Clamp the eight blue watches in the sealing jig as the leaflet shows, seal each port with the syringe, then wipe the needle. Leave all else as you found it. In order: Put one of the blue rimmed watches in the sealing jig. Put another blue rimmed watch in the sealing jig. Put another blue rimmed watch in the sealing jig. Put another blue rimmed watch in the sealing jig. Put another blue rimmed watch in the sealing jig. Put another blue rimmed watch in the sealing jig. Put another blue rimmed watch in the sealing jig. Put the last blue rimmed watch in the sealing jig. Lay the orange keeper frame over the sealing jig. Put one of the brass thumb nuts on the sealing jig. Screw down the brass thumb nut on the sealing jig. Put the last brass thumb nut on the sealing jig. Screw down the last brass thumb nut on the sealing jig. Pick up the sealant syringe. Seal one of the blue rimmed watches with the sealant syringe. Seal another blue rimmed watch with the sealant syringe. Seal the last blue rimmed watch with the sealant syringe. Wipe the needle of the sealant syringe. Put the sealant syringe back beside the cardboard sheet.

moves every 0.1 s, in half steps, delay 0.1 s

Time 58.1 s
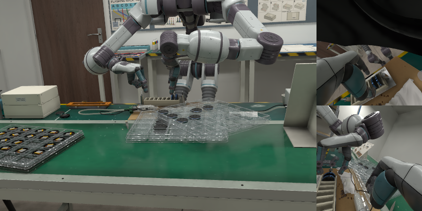C516 R474584609543589486564460434000t530554600i526559653m508554593e396565736 L507588633488599497487496401029t522476653i522407655m508446592e615545619

R509498496500506500500 L547460413510424481500e566464505
R523496491502518500500 L552470405510420480500t500498500i500502500e569464508
R541492483502536500500 L549474412510424481500t500495499i500505499m500500499e561468510
R557488478502546498500 L545478421509430484500t500499500i500502500m500500501
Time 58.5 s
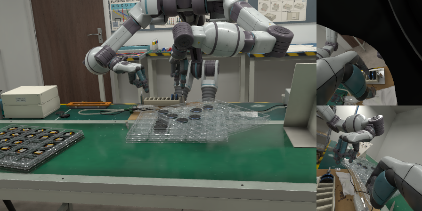C516 R476583608542589484560460430000t530554600i526559653m508554593e396565736 L517579616501600501535501406029t522476653i522408655m509446592e626538619

R562482475500550498500 L539482431509440486500i500499500m500500501
R562482475500552498500e584580491 L534488438508448490500i500498501
R560484475500552498500e612596487 L531494443507452493500i500499500
R562486473500552498500e635598480 L533494442507452492500
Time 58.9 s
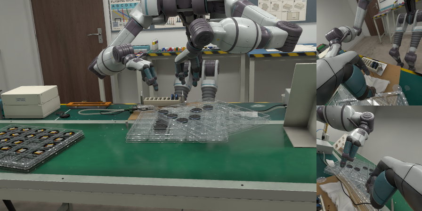C516 R488580602536589473533461414000t530554600i526559653m508554593e406575735 L525575602510599511573501431027t522474653i522409655m509446593e636533622

R567486470500556500500e638582465 L536502439511450496500
R573488468500560500500e626558447 L541510434514446497500
R580492463502562500500e614538427 L545516429516442499500
R595502454502566500500e614518401 L550518418518432500500
